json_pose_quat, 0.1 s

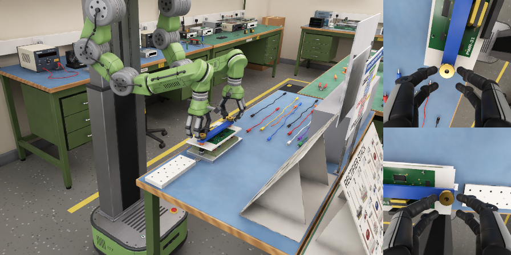R 413 -63 905, 0 1 -100, 9 -100 -1, 36, tips 18 -26 147, 18 26 147, -18 26 146, -18 -26 146. L 427 177 904, 0 0 -100, -98 -20 0, 36, tips 19 26 147, 18 -26 146, -18 -25 146, -18 26 146. Base. Camera 1042 -1012 1472, -52 74 -43, 81 58 3
{"right": {"position": [0.413, -0.063, 0.905], "rotation": [0.003, -0.999, -0.044, 0.001], "gripper": 0.036, "thumb": [0.018, -0.026, 0.147], "index": [0.018, 0.026, 0.147], "middle": [-0.018, 0.026, 0.146], "ring": [-0.018, -0.026, 0.146]}, "left": {"position": [0.427, 0.177, 0.904], "rotation": [0.000, 0.775, -0.632, 0.001], "gripper": 0.036, "thumb": [0.019, 0.026, 0.147], "index": [0.018, -0.026, 0.146], "middle": [-0.018, -0.025, 0.146], "ring": [-0.018, 0.026, 0.146]}, "base": [0.000, 0.000, 0.000]}

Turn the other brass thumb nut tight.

{"right": {"position": [0.413, -0.062, 0.905], "rotation": [0.003, -0.999, -0.042, 0.002], "gripper": 0.032, "thumb": [0.018, -0.023, 0.147], "index": [0.018, 0.023, 0.147], "middle": [-0.018, 0.024, 0.146], "ring": [-0.018, -0.024, 0.146]}, "left": {"position": [0.427, 0.178, 0.905], "rotation": [0.001, 0.774, -0.633, 0.001], "gripper": 0.033, "thumb": [0.019, 0.023, 0.146], "index": [0.018, -0.024, 0.146], "middle": [-0.018, -0.023, 0.146], "ring": [-0.018, 0.024, 0.146]}}
